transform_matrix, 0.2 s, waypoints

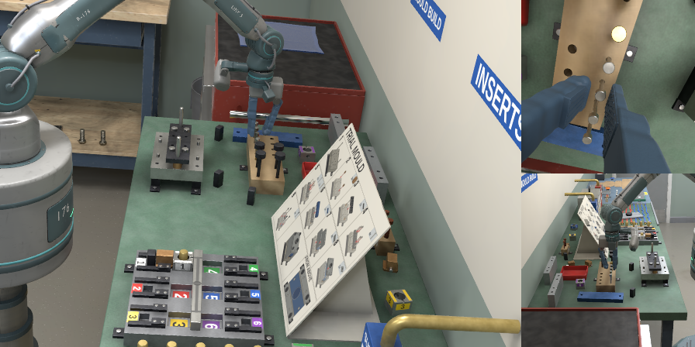R 522 417 92, 0 0 -100, -98 -20 0, 21. Base. Camera 741 -1396 967, -9 87 -48, 98 16 11
matrix: 0.202 -0.979 -0.001 0.522 -0.979 -0.202 0.003 0.417 -0.003 0.000 -1.000 0.092; gripper: 0.021
base: 0.000 0.000 0.000

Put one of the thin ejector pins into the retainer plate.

matrix: 0.202 -0.979 0.002 0.524 -0.979 -0.202 0.005 0.417 -0.005 -0.003 -1.000 0.081
